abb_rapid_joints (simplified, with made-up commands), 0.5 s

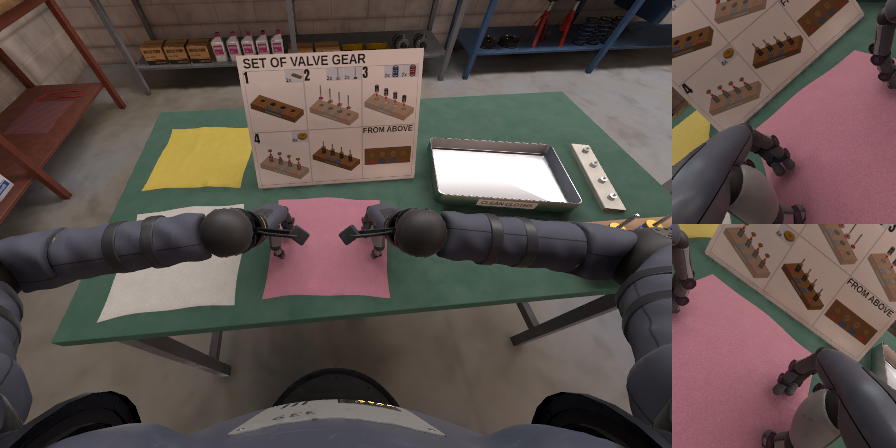R joints 59 42 -85 127 25 -79 82, 445 -78 15, 1 9 -100, 99 12 3, 42, tips 14 11 124, 24 63 125, 7 72 125, -10 40 66, -22 39 60. L joints 58 49 -83 130 26 -75 79, 443 115 16, 1 -9 -100, -99 12 -2, 38, tips 14 -13 125, 24 -65 125, 6 -66 125, -10 -40 66, -21 -39 59. Torso joints 689. Base. Head 0 55. Camera 120 0 540, 57 0 -82, 0 -100 0
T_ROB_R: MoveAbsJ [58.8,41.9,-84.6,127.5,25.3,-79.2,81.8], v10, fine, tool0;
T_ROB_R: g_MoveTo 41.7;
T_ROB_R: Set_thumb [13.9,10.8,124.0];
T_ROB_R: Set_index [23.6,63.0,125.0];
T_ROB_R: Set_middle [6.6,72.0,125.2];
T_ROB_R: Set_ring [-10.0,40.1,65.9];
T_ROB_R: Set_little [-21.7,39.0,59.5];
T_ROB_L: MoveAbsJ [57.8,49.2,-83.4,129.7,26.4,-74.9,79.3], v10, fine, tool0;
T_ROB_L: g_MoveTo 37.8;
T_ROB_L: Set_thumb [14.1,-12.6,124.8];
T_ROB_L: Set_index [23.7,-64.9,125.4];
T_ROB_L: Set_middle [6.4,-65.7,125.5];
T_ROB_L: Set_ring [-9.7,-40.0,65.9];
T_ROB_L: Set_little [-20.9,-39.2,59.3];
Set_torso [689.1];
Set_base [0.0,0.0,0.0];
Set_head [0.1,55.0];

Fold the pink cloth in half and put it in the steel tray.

T_ROB_R: MoveAbsJ [58.4,41.8,-84.9,127.1,24.7,-78.8,82.0], v10, fine, tool0;
T_ROB_R: g_MoveTo 37.5;
T_ROB_R: Set_thumb [15.0,12.2,124.2];
T_ROB_R: Set_index [23.6,55.8,125.0];
T_ROB_R: Set_middle [6.5,73.0,125.0];
T_ROB_R: Set_ring [-10.0,39.8,65.5];
T_ROB_R: Set_little [-21.0,39.8,59.0];
T_ROB_L: MoveAbsJ [57.5,49.1,-83.6,129.4,25.7,-74.5,79.5], v10, fine, tool0;
T_ROB_L: g_MoveTo 16.7;
T_ROB_L: Set_thumb [15.1,-14.4,124.7];
T_ROB_L: Set_index [23.7,-55.4,125.5];
T_ROB_L: Set_middle [6.5,-55.4,125.4];
T_ROB_L: Set_ring [-10.0,-40.0,66.7];
T_ROB_L: Set_little [-20.6,-39.2,59.1];
Set_head [0.2,55.0];
